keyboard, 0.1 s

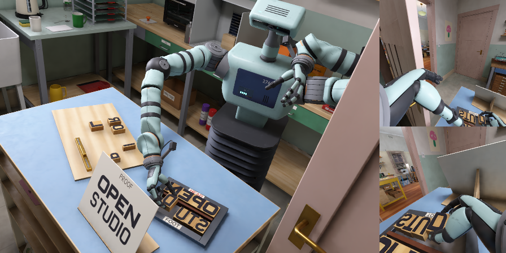R 43 716 662, 70 59 -41, -50 0 -87, 31, tips 12 9 105, 12 66 105, 5 38 53. L 304 358 772, -69 69 -22, -22 10 97, 81, tips 13 10 103, 18 -89 104, 3 -89 105. Base. Camera 771, 8 55 83, 99 -15 0

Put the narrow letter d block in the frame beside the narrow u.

R> d2 f1 s1 x15
